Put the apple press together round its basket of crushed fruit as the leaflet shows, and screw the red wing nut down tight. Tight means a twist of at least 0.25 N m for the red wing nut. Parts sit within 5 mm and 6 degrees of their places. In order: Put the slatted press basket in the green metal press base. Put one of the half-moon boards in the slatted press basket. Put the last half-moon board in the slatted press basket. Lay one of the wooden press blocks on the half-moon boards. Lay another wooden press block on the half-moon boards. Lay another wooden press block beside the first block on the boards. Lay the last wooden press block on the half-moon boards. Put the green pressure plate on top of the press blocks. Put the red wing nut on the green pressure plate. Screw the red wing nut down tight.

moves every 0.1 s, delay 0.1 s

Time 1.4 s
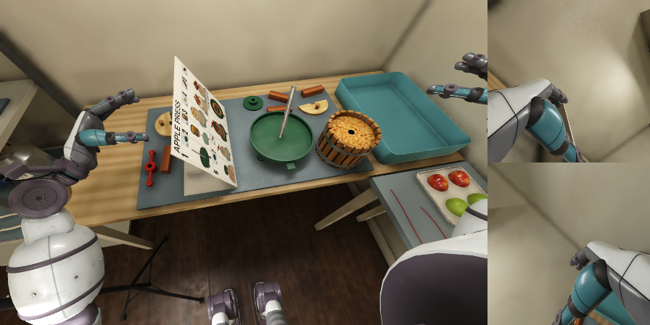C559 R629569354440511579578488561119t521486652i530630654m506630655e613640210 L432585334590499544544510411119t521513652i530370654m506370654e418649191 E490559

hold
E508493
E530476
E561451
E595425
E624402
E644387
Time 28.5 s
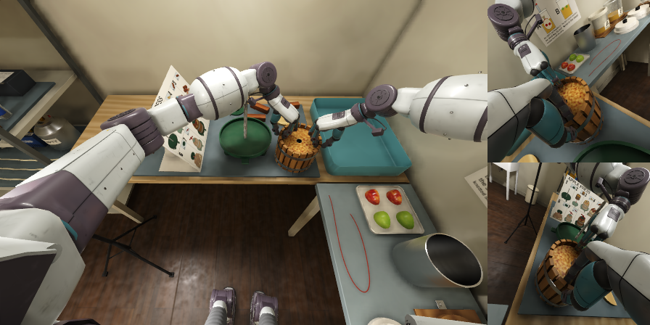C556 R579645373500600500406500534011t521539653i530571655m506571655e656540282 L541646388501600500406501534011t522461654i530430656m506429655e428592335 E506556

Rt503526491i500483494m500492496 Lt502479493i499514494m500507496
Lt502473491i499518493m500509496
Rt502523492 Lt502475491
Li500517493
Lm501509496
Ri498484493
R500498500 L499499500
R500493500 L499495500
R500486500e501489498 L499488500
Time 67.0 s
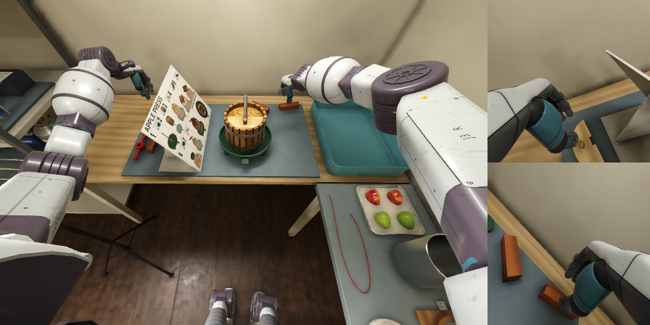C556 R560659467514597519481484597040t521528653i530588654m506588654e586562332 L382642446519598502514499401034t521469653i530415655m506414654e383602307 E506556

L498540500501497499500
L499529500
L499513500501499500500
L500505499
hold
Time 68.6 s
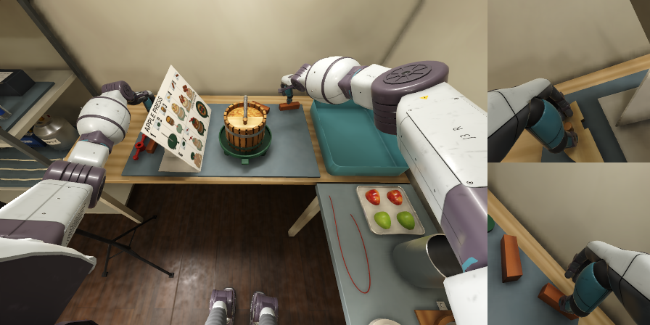C556 R560659467514597519481484597040t521528653i530588654m506588654e586562332 L382671446521598504517500402034t521469653i530415655m506414654e390611305 E506556

L500500500
hold
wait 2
Lt500497500i500505500m500503500
Lt500495500i500506500m500505500
Li500506499
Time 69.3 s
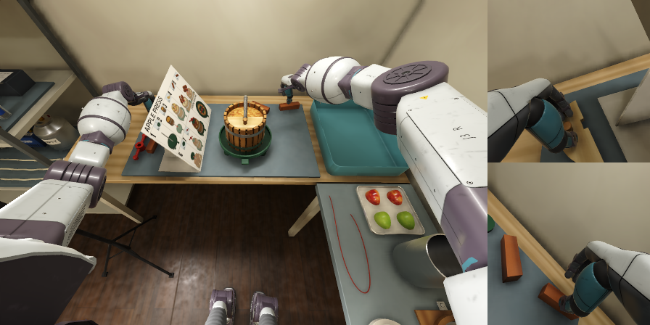C556 R560659467514597519481484597040t521528653i530588654m506588654e586562332 L382671446520598504517500402031t521468653i530417655m506416654e390611306 E506556

Lt500496500i500506499m500505500
Lt500497500i500505500m500505500
Lt500499500
Lt500502500i500504500m500505500
Li500505500m500505500
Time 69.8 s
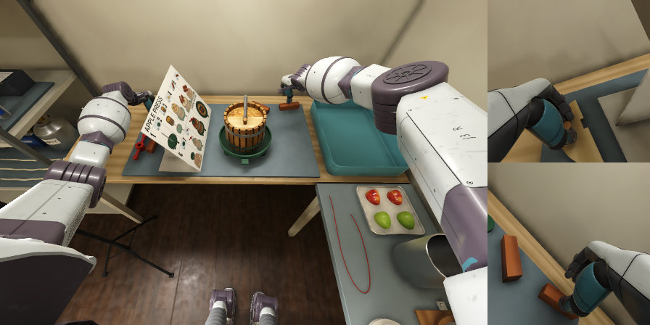C556 R560659467514597519481484597040t521528653i530588654m506588654e586562332 L382671446520598504517500402019t522464653i530425655m506423654e390611306 E506556

Li500505500m500505500
Li500505500m500505500
Li500505500m500505500
Li500506500m500505500
Li500500499m500505500
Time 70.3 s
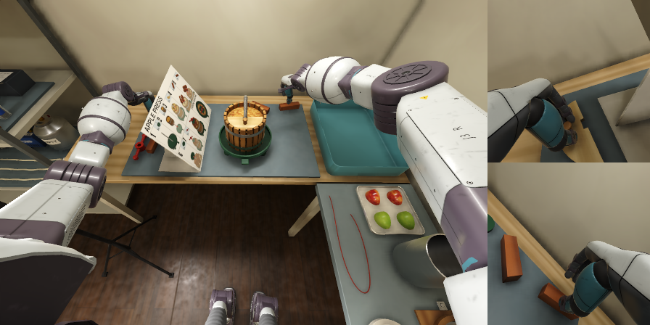C556 R560659467514597519481484597040t521528653i530588654m506588654e586562332 L382671446520598504517500402014t521466653i530432655m506431654e390611306 E506556

Lt500496500i500502499m500500499
Lt500492499i500503498m500500499
Lt501490498i500506499m500501499
L500493500i500505498
L500481500t501492498i499506498m500504499e492494498
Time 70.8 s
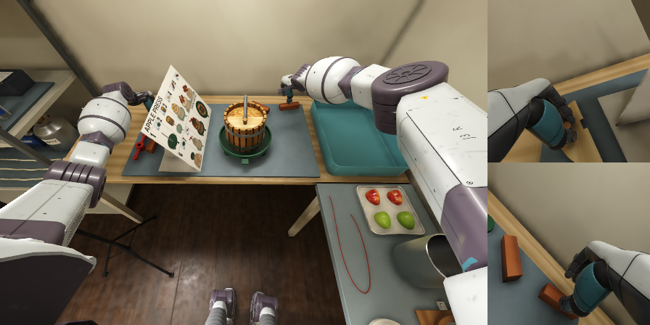C556 R560659467514597519481484597040t521528653i530588654m506588654e586562332 L382671446520598504517500402009t522463653i530435654m505432654e390611306 E506556

L501466500500501500500m501505498
L502453500500502501500t500493499m501506498
L502447500500503501500t500492498i500504499
L504445500499504502500t500491498m500506497
L504444501499504502500t499490498i500504499
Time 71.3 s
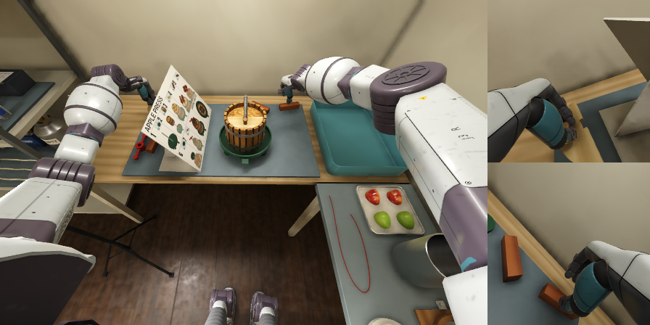C556 R560659468514597519481484597040t521528653i530588654m506588654e586562332 L383650446519598504514501401005t522461653i529438653m506432655e385607305 E506556

L504444501499505502500t499489498i500505499m500507497
L504444501499505501500
L504443501500504501500t499490497m501508497
L505444501500505502500
L507445500499506503500
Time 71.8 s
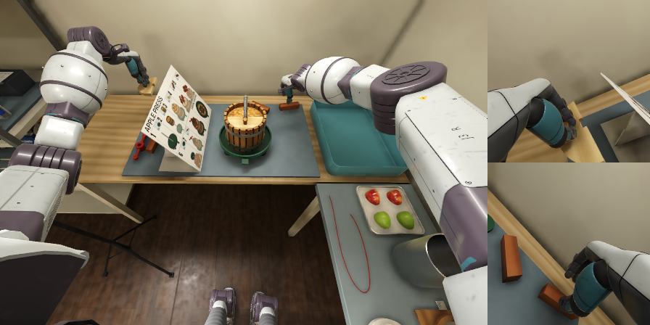C556 R560659468514597519481484597040t521528653i530588654m506588654e586562332 L385621447516599502507501400003t523459653i530440654m505432655e381598309 E506556

L512445501499507504500
L519447501499509505500
L528452501499512507500
L538459500499516510500
L546467500500518512500
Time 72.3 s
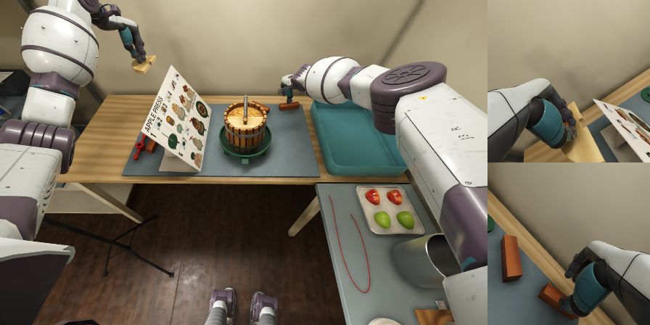C556 R560659468514597519481484597040t521528653i530588654m506588654e586562332 L395595447506600499490500401003t522460653i530440654m505433655e382586317 E506556

L552475500501520513500
L555482499502521513500
L557487498502521514500e515492513
L557489498503521514500
L557489497505522513500t498490497m501508496
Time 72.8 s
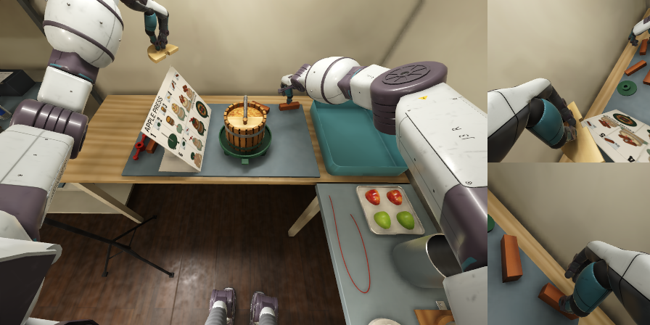C556 R560659467514597519481484597040t521528653i530588654m506588654e586562332 L421584447480598505455495411003t523460653i530440654m505433655e390580325 E506556

L557489496505522511500
L556491495505522510500
L555493493505522507500
L554496489503523504500
L552500485499523499500
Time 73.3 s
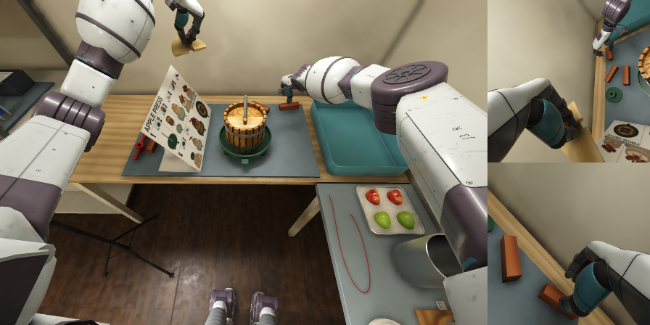C556 R560659467514597519481484597040t521528653i530588654m506588654e586562332 L450579445468592525425492434003t522460653i530440654m505433655e398579330 E506556

L549503482494522495500
L544508479489521492500
L539511477484519491500
L534514477481517490500t497490497i500502499
L532516476478516490500
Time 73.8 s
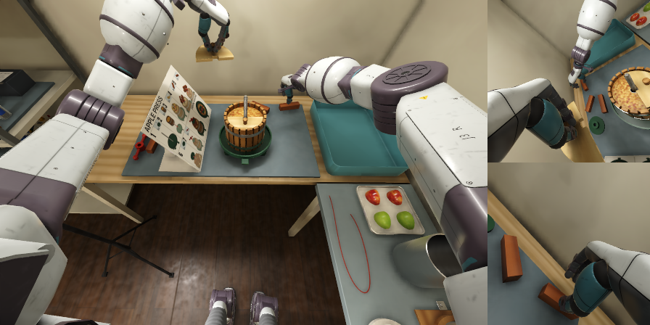C556 R560659467514597519481484597040t521528653i530588654m506588654e586562332 L475582435487597519405493469003t522460653i530440654m505433655e408580334 E506556

L531522475478515492500
L533528474480514494500
L532534475483512496500
L530538476486509497500
L527540478490506498500
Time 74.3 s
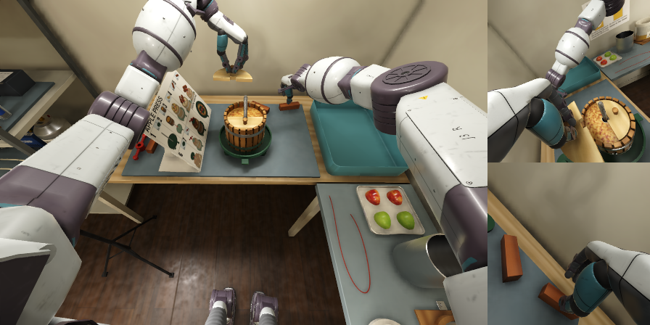C556 R560659467514597519481484597040t521528653i530588654m506588654e586562332 L492596420499599487400499495003t522460653i530440653m505433655e422584337 E506556

L524542479494504499500
L520538482497502499500
L514529487
L508517493499500500500
L503507497
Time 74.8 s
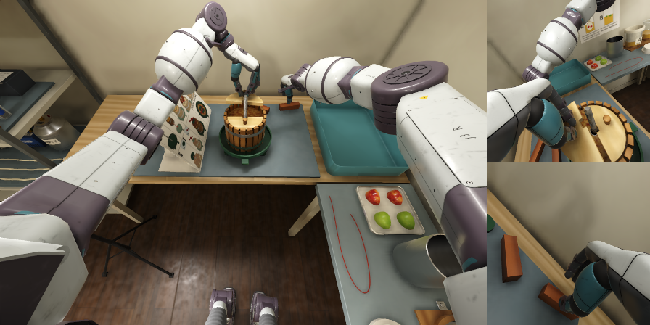C556 R560659467514597519481484597040t521528653i530588654m506588654e586562332 L503615411500598480400500500003t522460653i530440653m505433655e428595333 E506556

hold
L500500500
hold
L500503498501500498500
L498507495503501496500
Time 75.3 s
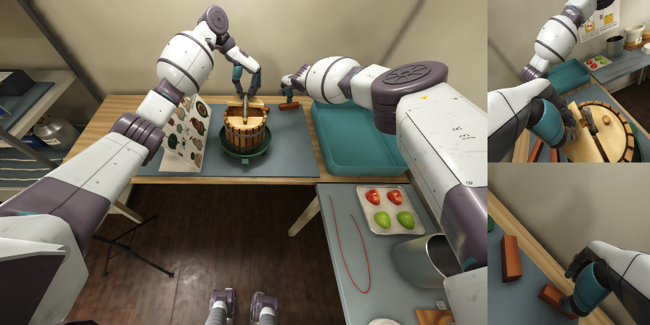C556 R560659467514597519481484597040t521528653i530588654m506588654e586562332 L503616411500598479400500500003t522460653i530440653m505433655e429596333 E506556

L497512493504502494500
L497514492505502493500t496490497
L498516493503502495500
L499517497502501497500
L500516500
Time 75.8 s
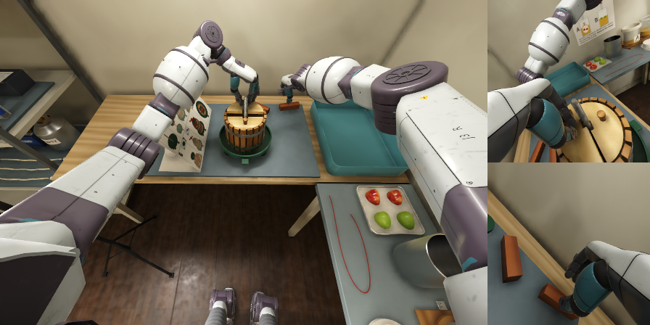C556 R560659467514597519481484597040t521528653i530588654m506588654e586562332 L503623408509599486400509503003t522460653i530440653m505432655e424604327 E506556

L500517500
L500513500
L500506500
hold
hold
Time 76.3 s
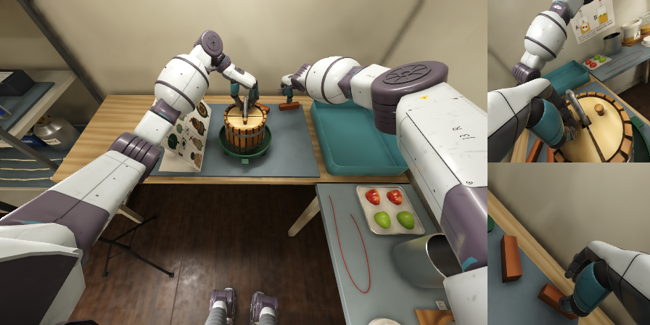C556 R560659468514597519481484597040t521528653i530588654m506588654e586562332 L502628408509599487401510503003t521460653i530440653m505432655e424607325 E506556

hold
Lt498495499i500501500m501504498
Lt499500500i500499500m500501500
Lt500501500m500499500
Lt500501500
Lt500501500i500499500m500499500
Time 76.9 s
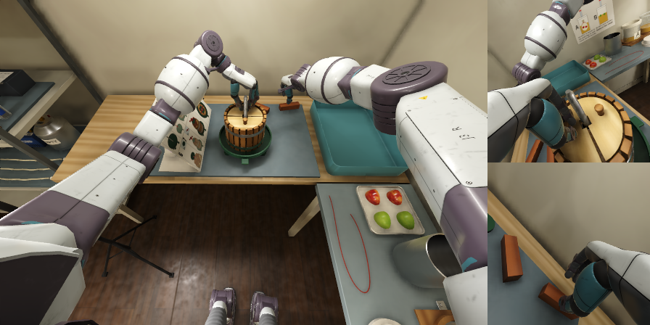C556 R560659467514597519481484597040t521528653i530588654m506588654e586562332 L502628408509599487401510503006t522461653i530439654m505431655e424607325 E506556

Lt500502500i500498500m500499500
Lt500506500i500494500m500494500
Lt499510500i500483501m500486500
Lt499515500i500480500m501485499
Lt499518501i500483501m500488500
L499502500t500516500m500495500
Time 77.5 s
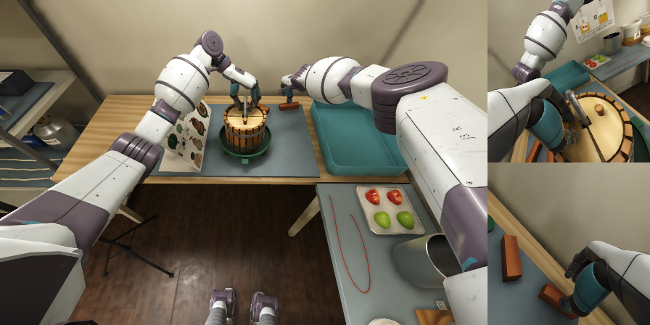C556 R560659467514597519481484597040t521528653i530588654m506588654e586562332 L503628408509599487401510503025t521466652i530424654m506419654e424607325 E506556

Lt500513500
Lm500501500
Lt501507501
hold
Lt501504502
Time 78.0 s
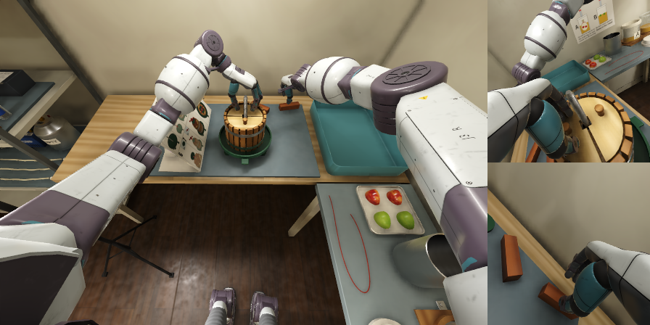C556 R560659467514597519481484597040t521528653i530588654m506588654e586562332 L503628408509599487401509503043t521478652i530415655m506415654e424607325 E506556

Lt501503502
Lt500502501
Lt500502501
Rt500497500i500503500m500503500 L499498500t501508500i500494500m500494500
L499485501t501509500
R501499501500501500500i500503500 L499468501500501499500t501507500e497485508
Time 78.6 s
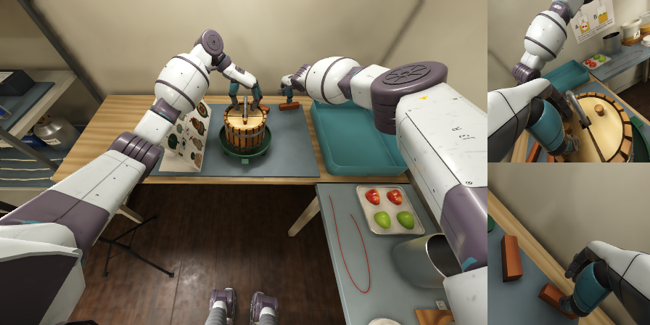C556 R560659467514597519481484597040t521527653i530588655m506589654e586562332 L502628408508599487400509503045t521479654i530414655m506414654e424606325 E506556

L497452502500504497500t500497500m500498500
R500500499 L493447502500510495500t499493500
L487448503499517492500t499493500
L482449506498519492500t500495500e499458523
L476450507496516496500t500496500e486446523
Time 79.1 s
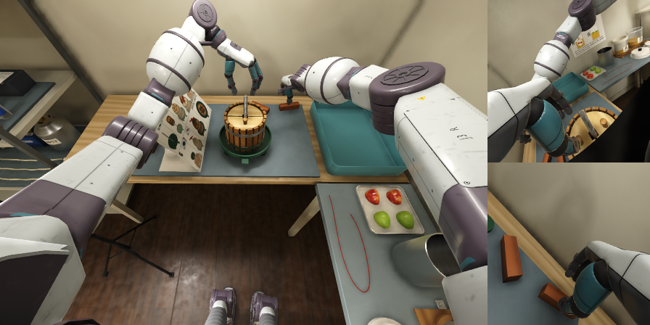C556 R560659468514597519482484597046t521525653i530591655m506591654e585563333 L500605409514598485403516517050t521480654i530409655m506409654e424596332 E506556

L469454506495507503500e475442518
L464459503494496512500e470446511
L459466502494488518500e468453504
L454475502494485519500e467460499
L450487502494487515500e466469495
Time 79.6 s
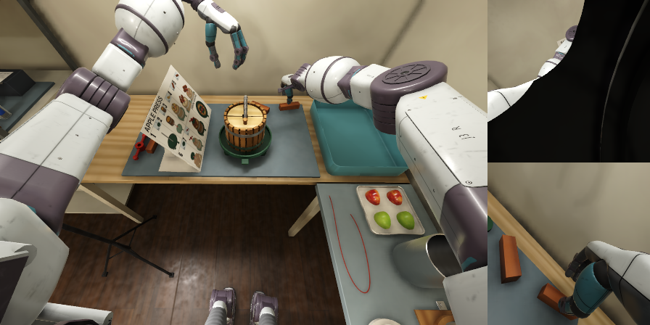C556 R560659468514597519482484597046t521525653i530591655m506591654e586562332 L483582411503597476403508521047t521476654i530409655m506409654e412569339 E506556

L446498503496491509500e467482491
L444508503498496504500e471495489
L444515502e471498487
L445518502500501499500e470495486
L445519502501502498500e473497486
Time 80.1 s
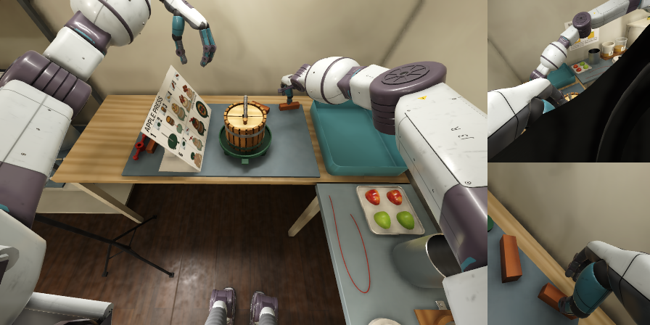C556 R560659468514597519482484597046t521525653i530591655m506591654e586562332 L455582411492595470400494508047t521476654i530409655m506409654e396560334 E506556

L446519501501502498500e478501487
L446520501501502498500e482503488
L446520502501502498500e484502490
L446520502501502499500
L446520502501502499500
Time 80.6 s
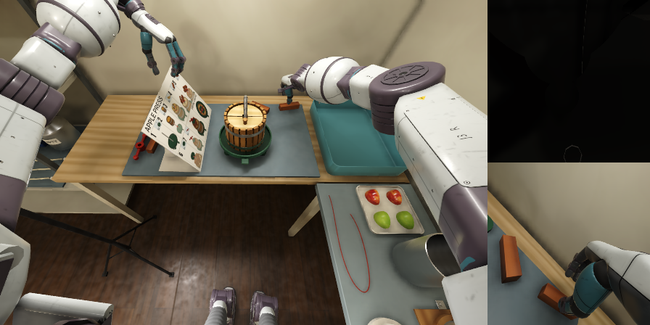C556 R560659468514597519482484597046t521525653i530591655m506591654e585562333 L427592412495596472401498511047t521476654i530409655m506409654e384561328 E506556

L446520502501502499500
L447523502501502499500
L451529500501502499500
L457536499502501499500
L465544498
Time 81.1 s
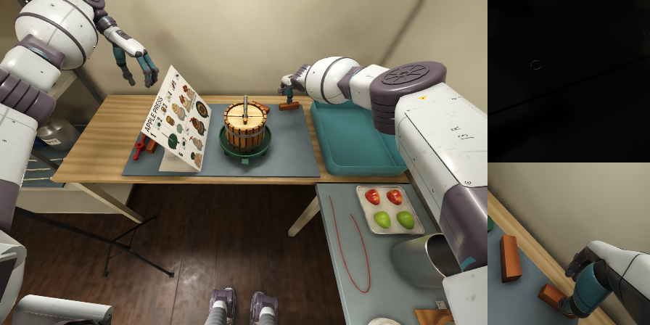C556 R560659468514597519482484597046t521525653i530591655m506591654e585562333 L399604412498597474401502514047t521476654i530409655m506409654e381561326 E506556

L475550497502500501500e498512496
L487554496503500501500e496517493
L495556494503499501500
L501557494503499501500
L504556493504499501500
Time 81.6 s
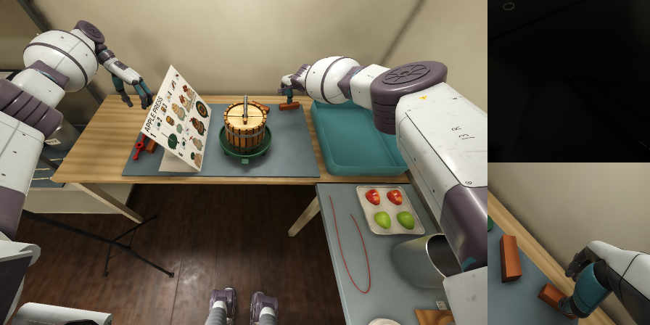C556 R560659468514597519482484597046t521525653i530591655m506591654e586562332 L387630410499597477401502513047t521476654i530409655m506409654e380569323 E506556

L506555493504498500500
L505549494503498500500
L504537496502499500500
L503523498
L501511498
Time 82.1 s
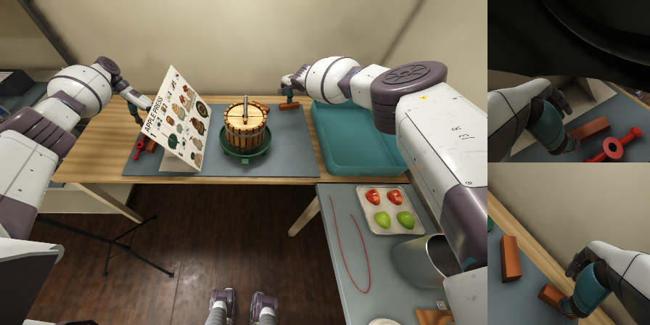C556 R560659468514597519482484597046t521525653i530591655m506591654e586562332 L390656407499598482401501511047t521476654i530409655m506409654e381582318 E506556

hold
hold
hold
R499510500
R499520501
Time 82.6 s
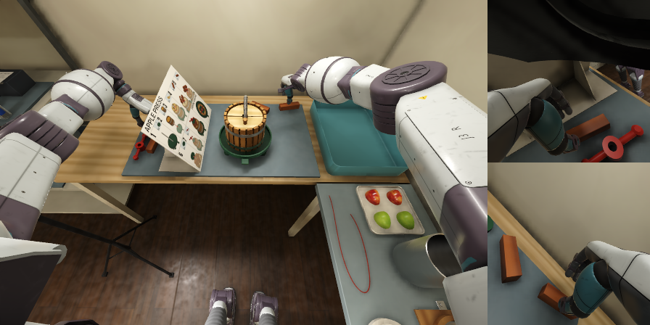C556 R560659468514597519482484597046t521525653i530591655m506591654e586562332 L390659407498598482401500511047t521476654i530409655m506409654e381583318 E506556

R499526501e486528497
R500523502
R501519501
R501516500 L500500500
R500510500
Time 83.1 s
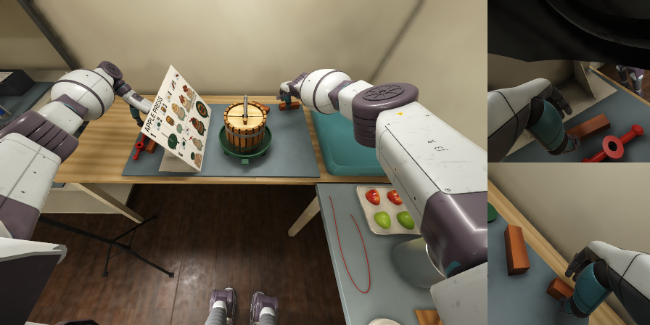C556 R560670468514597518482485597046t521525653i530591655m506591654e579573331 L390659407498598482401500511047t521476654i530409655m506409654e381583318 E506556

hold
hold
hold
Rt500502500i500498500m500498500
Rt500506500i500495500m500495500
hold
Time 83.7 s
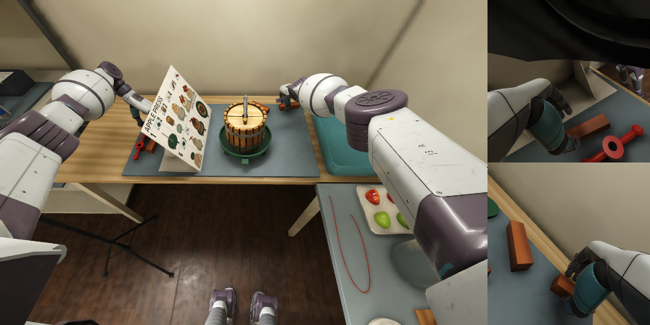C556 R560672468514597518482484597045t521525653i530591655m506591654e577576331 L390659407498598482401500511047t521476654i530409655m506409654e382583318 E506556

Ri500495500m500495500
Rt500504500i500495500m500495500
Ri500495500m500495500
Rt500504500i500495500m500495500
Rt500504500i500495500m500495500
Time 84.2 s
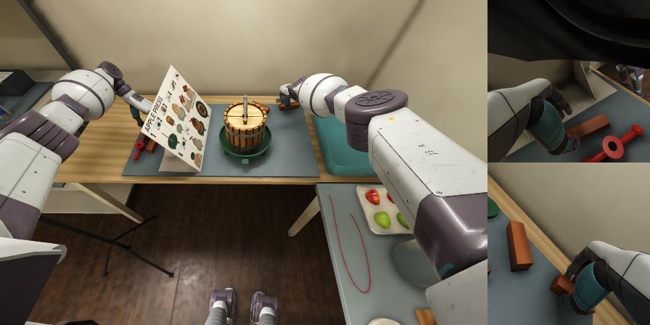C556 R560672468514597518482484597030t521532653i530583655m506583654e577576331 L390659407498598482401500511047t521476654i530409655m506409654e382583318 E506556

Rt500499500i500498500m499500500
Rt500506499i500496499m500498499
Rt501514496i500493497m500496498
Rt502520494i499489496m501494497
R500498500
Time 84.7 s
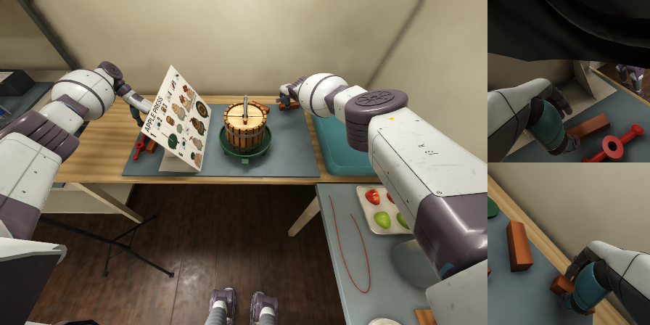C556 R560672468514597518482484597026t521533653i530580654m506581654e577576331 L390659407498598482401500511047t521476654i530409655m506409654e382583318 E506556

R499487499500501500500i499488497m500493498
R498476496500503500500
R496470489499507500500
R492472482499511500500e530472498
R490472480499514500500
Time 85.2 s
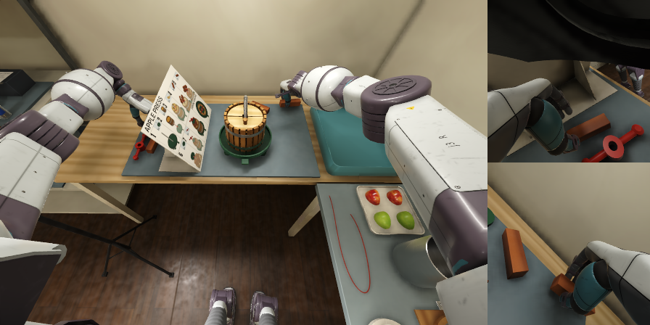C556 R560664466515597518487484598025t522534653i529580654m506580654e585567331 L390659407499598482401500511047t521476654i530409655m506409654e382583318 E506556

R487469474500519500500
R484465468500524500500
R482463463499527500500e508472501
R482463462499528500500e498473504
R482464462498528499500e492476505
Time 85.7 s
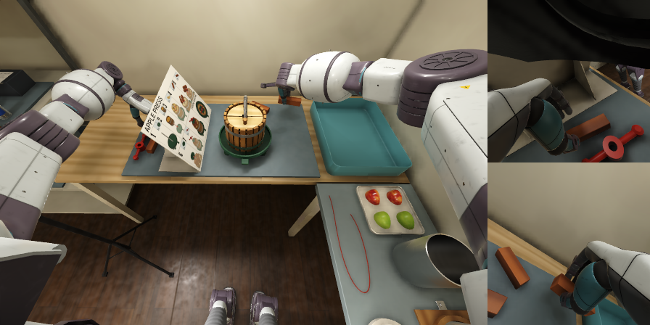C556 R553648451520597512522483596025t522534653i529579654m506580654e596554330 L390659407499598482401500511047t521476654i530409655m506409654e382583318 E506556

R482465463498528499500t501518496e488480506
R482465463498529499500e484482507
R482463463498529499500e482483507
R482462463497528499500e479480507 L500499500501500500500
R482464462497528499500e477480507
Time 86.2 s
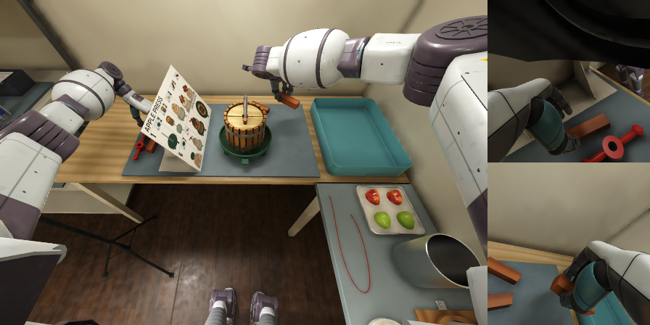C556 R545629431522597502566483573025t522534653i529579654m506580654e592543333 L390659407499598482401500511047t521476654i530409655m506409654e382583318 E506556

R480466463497529499500e475485507
R476470465497529499500e473492508
R469478471497528499500e461489510 Le498498500
R461487476497528499500e448482510
R454492482498526499500t500519495e437481509
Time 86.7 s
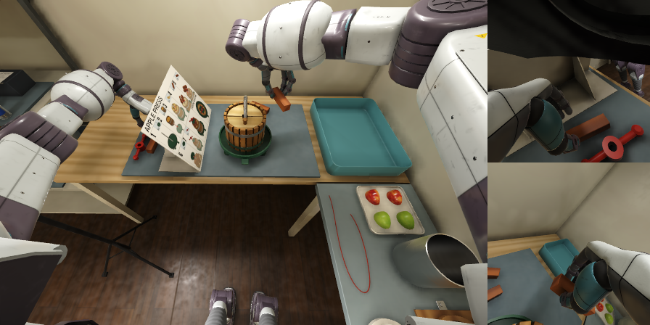C556 R533613412520598490593484533025t522534653i529579654m506580654e580535336 L390659407498598483401500511047t521476654i530409655m506409654e380583318 E506556

R451501484498523500500e439496507
R458506490498516500500e452508504
R471509495498508500500e466511502
R486508499
R495503500
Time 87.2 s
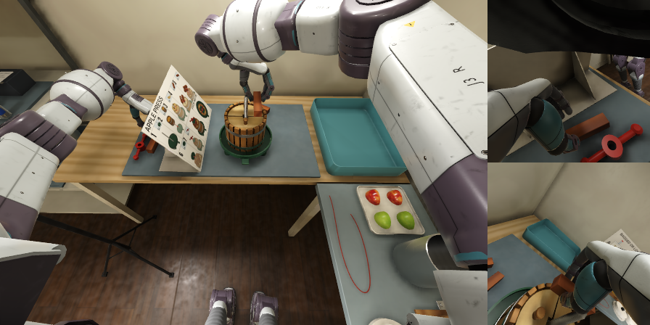C556 R513613405516597483599484500025t521534653i529579654m506580654e556533339 L390659407499599483401500511047t521476654i530409655m506409654e381582318 E506556

hold
hold
L499500500
hold
R499504500500500501500
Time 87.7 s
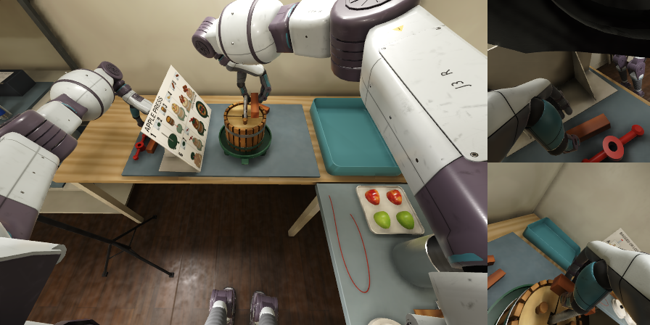C556 R512614406516597482599484500025t521534653i529579654m506580654e553534339 L390659407498599483401500511047t521476654i530409655m506409654e381582318 E506556

R497511499500500502500
R496518499500500502500e501517501
R497519500e501520500
R500518500
R500515500
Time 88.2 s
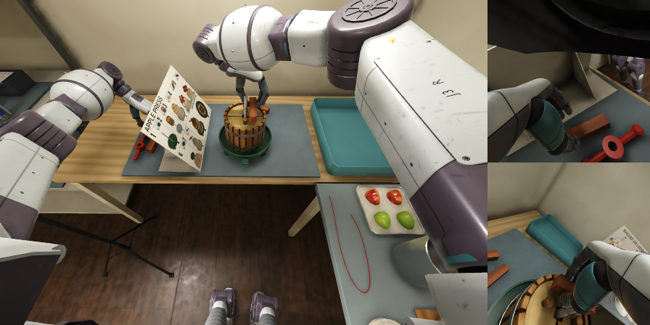C556 R510620405513597482599486500025t521534653i529579654m506580654e553540339 L390659407498599483401500511047t521476654i530409655m506409654e381582318 E506556

R500513499e500514499
hold
hold
hold
R500501500
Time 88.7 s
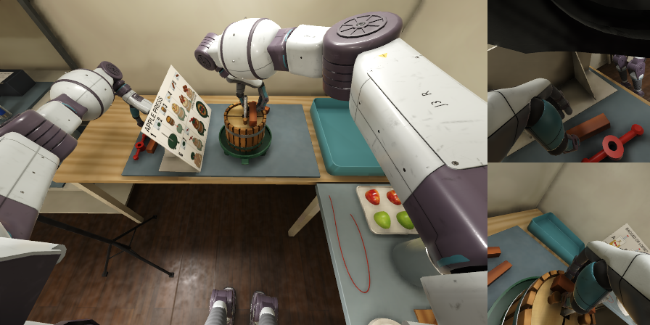C556 R510625405513598483599486500025t521534653i529579654m506580654e553545339 L390659407498599483401500511047t521476654i530409655m506409654e381582318 E506556

Rt500510498i500494499m500497499
Rt500501500i500499500m500499500
Rt500499500i500501500m500501500
hold
Rt500500499i500501500m500501500
Rt500499500i500501500m500501500
Rt500496500i500504500m500504500
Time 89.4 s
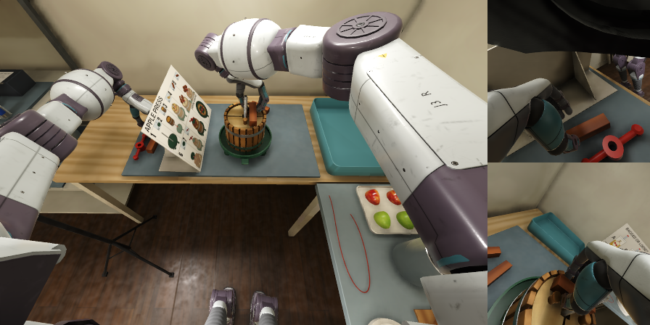C556 R510625405513598482599486500029t521532653i529581655m505582655e553545339 L390659407498599483401500511047t521476654i530409655m506409654e381582318 E506556

hold
Rt500498500
hold
Rt501501500
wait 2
R500487500t500498500i500503500m500503500e502489501
R501474501t500495500i500506500m500506500e503476501
